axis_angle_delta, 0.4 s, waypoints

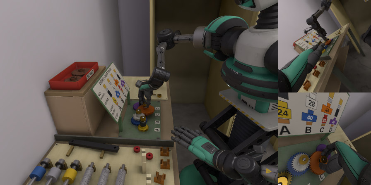R 415 -239 74, 1 0 -100, 34 -94 0, 24, tips 15 25 124, 24 65 125, 6 65 125, -10 43 56, -22 42 51. L 318 108 50, 15 -44 -88, -31 83 -47, 30, tips 55 -104 74, 27 -144 97, 4 -153 102, -17 -145 98, -40 -122 85. Base. Camera 578 510 547, -15 -87 -47, -98 19 -3

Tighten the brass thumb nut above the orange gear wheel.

right position: -0.2 0.1 0.1; rotation: 0.00 0.01 1.00 56.5; gripper: 3.1; thumb: 0.0 -0.3 0.0; index: 0.0 0.5 0.0; middle: 0.0 0.4 0.0; ring: 0.0 -0.2 0.2; little: 0.1 -0.1 0.2
left position: 0.0 0.0 0.0; gripper: 3.0; thumb: 0.0 0.0 -0.1; index: 0.1 0.1 0.0; middle: 0.0 0.1 0.0; ring: 0.0 0.0 0.0
base: 0.0 0.0 0.0
